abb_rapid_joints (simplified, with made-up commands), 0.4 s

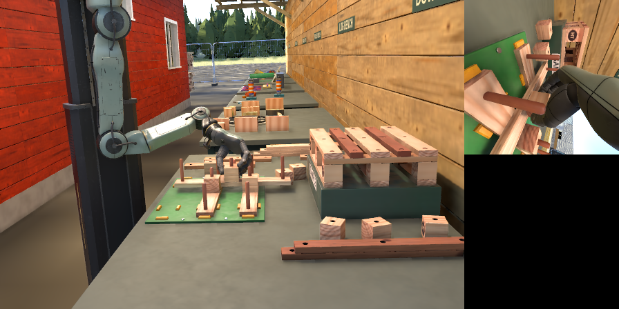R joints -77 -11 117 -55 -84 4, 351 276 72, 58 -50 -64, 65 76 0, 46, tips 20 23 149, 28 88 151, 6 88 151, -16 84 145. Torso joints 691. Base. Camera 1533 -559 459, -80 56 -22, 59 81 -5
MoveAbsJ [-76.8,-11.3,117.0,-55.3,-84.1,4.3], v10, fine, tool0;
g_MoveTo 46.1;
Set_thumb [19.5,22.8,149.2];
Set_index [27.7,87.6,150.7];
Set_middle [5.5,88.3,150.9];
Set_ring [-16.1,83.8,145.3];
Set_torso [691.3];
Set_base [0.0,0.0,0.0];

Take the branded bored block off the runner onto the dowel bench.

MoveAbsJ [-76.7,-11.2,118.1,-55.0,-84.7,3.3], v20, fine, tool0;
g_MoveTo 29.1;
Set_thumb [22.7,58.6,138.2];
Set_index [27.1,67.4,144.6];
Set_middle [5.4,75.9,146.2];
Set_ring [-16.1,84.4,145.3];
Set_base [0.2,0.0,0.0];
